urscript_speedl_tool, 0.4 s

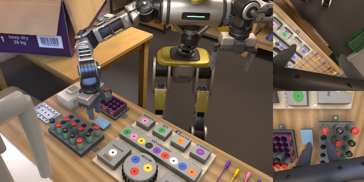R -160 678 722, 1 100 1, -43 1 -90, 34. L 334 474 750, 0 100 0, 100 0 -7, 110. Base. Camera 797, 0 62 79, 100 -1 0

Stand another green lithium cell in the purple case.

speedl(in_tool([0.034, 0.145, 0.091, -0.01, 0.00, 0.49]), a=5) # right
rq_move(177) # right
speedl(in_tool([0.000, 0.000, 0.000, 0.00, 0.00, 0.00]), a=5) # left
rq_move(0) # left
set_base([0.000, 0.000, 0.000])
